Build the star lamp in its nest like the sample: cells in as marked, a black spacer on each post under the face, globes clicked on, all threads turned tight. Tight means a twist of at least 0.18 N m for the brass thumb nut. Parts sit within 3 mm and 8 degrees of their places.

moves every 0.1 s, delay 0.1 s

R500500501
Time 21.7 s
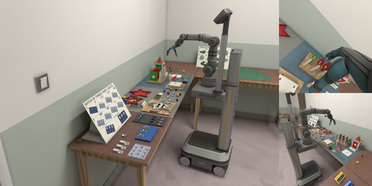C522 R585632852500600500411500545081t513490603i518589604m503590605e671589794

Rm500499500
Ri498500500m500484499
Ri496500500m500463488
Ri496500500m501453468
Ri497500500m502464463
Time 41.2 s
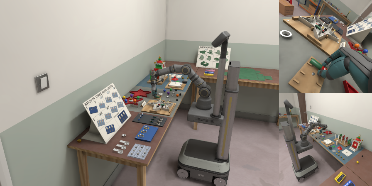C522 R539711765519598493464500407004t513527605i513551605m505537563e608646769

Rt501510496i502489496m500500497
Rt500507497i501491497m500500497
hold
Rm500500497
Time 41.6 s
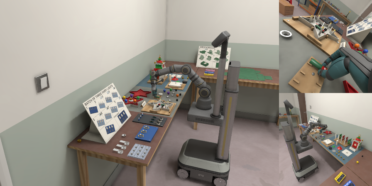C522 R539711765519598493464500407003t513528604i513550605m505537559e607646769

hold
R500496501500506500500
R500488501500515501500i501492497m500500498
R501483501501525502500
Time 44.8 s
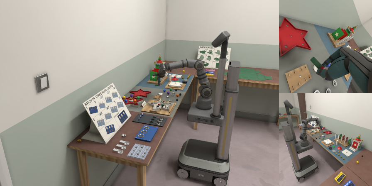C522 R547684771500600500492500600004t517527604i513549605m505538552e630631751

Rt499508498 B499502500
B495510500
B489521500
B483533500
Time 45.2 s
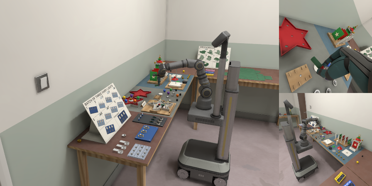C522 R547684770500600499492501600004t517528604i513550605m505538552e630631749

B479542500
Rt498508498 B475549500
B473554500
R501499500 B471557499
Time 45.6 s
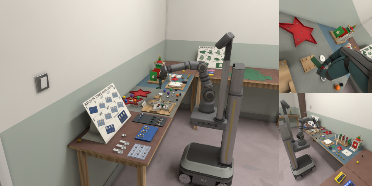C522 R549684751500600499492501600004t516528604i513550605m505538552e632631730

B471557499
B472555500
B474552500
B477546500
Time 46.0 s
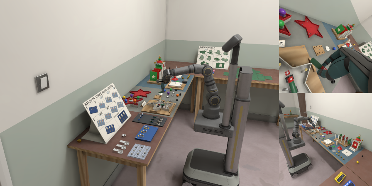C522 R552684723500600500492500600004t514528604i513550605m505538552e635631703

B481537500
B486527500
B492516500
hold
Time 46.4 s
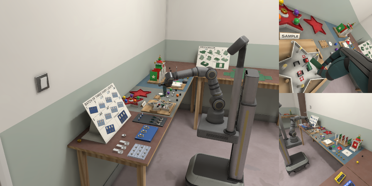C522 R554684705500600500492500600004t514528604i513550605m505538552e637631685

R499500502500500500500
hold
hold
hold
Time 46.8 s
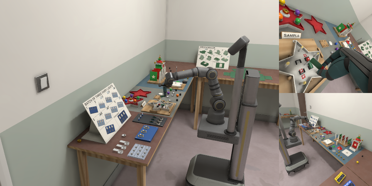C522 R554684704500600500492500600004t514528604i513550605m505538552e637631683

hold
R496509502500508500500
R492519502500517500500
R489525503500525500500
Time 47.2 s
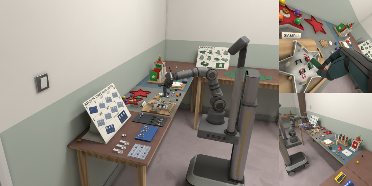C522 R554684703500600500495500600004t514528604i513550605m505538552e636631683

R490523502500529500500t499509497
R491521503500527500500t499511497i502490497
R492519502500520500500t500513496i502488496
R495513502500511500500t501514495i503486495
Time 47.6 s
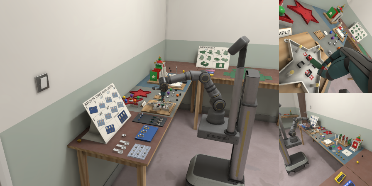C522 R550693704500600500529500596004t513528604i513550605m505538552e623638682

Rt501512496i502487496
Rt501508497i501491497
hold
hold
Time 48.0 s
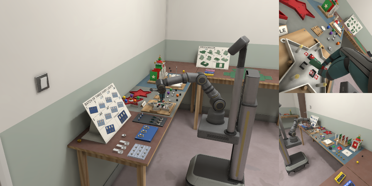C522 R549697704500600500538500592003t513528604i514550606m505538552e619640682

R499510501500497500500i501492497
R498519501500495500500
R498524501500495500500
R499521501
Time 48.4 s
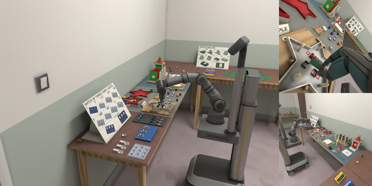C522 R548700704500600500535500594004t513528604i513550605m505538552e619640682

R498513502
R496506502
R496505502
R498507502t501506498i501494498
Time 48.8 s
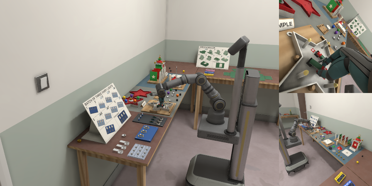C522 R548706705500600500533500594004t513528604i513550605m505538552e618641682

Rt500502500i500498500
R500503501t500499500i500501500
Rt500499500
Rt501498500i500502500
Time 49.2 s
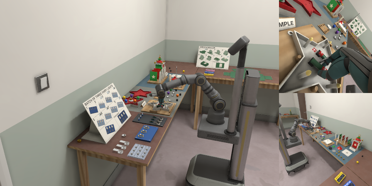C522 R547708705500600500533500594005t512527604i513551605m505538552e617642682

Ri500502500
Ri500502500
Ri500502500
R500499501
R500494501
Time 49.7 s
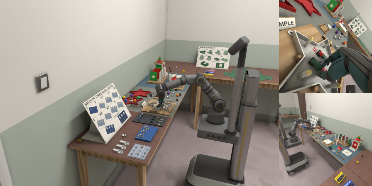C522 R547708705500600500533500594008t513525604i513553605m505538552e617642682

R500490501t500502500i500498500m500499510
R502489500t499504500i500496500
R504491499i500495500m500499508
Rt499504500i500495500
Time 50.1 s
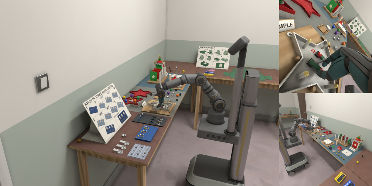C522 R547705705500600500533500594005t513527604i513553605m505536560e618641682

R502497499t500504500i501495500
Ri500495500
Rt500504500i500495500
R500500501t500504500i501495499
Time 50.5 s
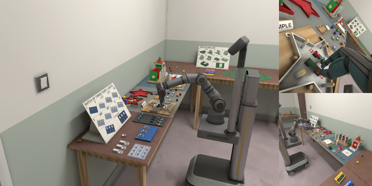C522 R548704704500600500533500594000t513531604i514547606m505536562e619641682

R500502501t500504500i501496499
R501504501t500504500
R501506501t500503499i500495499m500500499
R500506501t500503498m500500498
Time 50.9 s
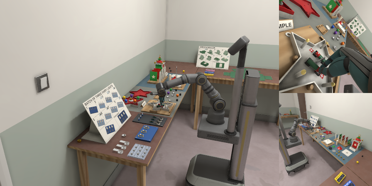C522 R548705704500600500533500594000t513534605i514544605m505536562e619641682

R499506501t501507497i502491497m500500497
R498506501t502514494i503484493m500500497
R498507501t502516493i503483492m500500497
Rt501511496i501488495m500500497
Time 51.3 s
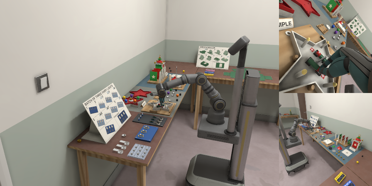C522 R548706705500600500533500594000t512534604i515542605m505536559e618641682

Rt501506498i501493497
hold
Rm500500501
R499503500
